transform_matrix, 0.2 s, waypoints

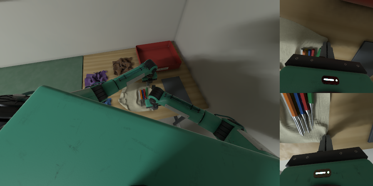R 413 20 15, 0 0 -100, 50 -87 0, 2. L 594 106 22, -1 0 -100, 50 -87 0, 2. Base. Head 18 62. Camera 117 20 779, 44 15 -88, 31 -95 0
right matrix: 0.869 0.495 0.004 0.413 0.495 -0.869 0.000 0.020 0.003 0.001 -1.000 0.015; gripper: 0.002
left matrix: 0.867 0.499 -0.009 0.594 0.499 -0.867 0.000 0.106 -0.008 -0.005 -1.000 0.022; gripper: 0.002
base: 0.000 0.000 0.000
head: 0.315 1.082

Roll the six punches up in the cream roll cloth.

right matrix: 0.869 0.495 0.005 0.413 0.495 -0.869 -0.004 0.020 0.002 0.006 -1.000 0.016; gripper: 0.003
left matrix: 0.866 0.499 -0.008 0.595 0.499 -0.867 0.001 0.106 -0.007 -0.005 -1.000 0.023; gripper: 0.000
head: 0.313 1.083
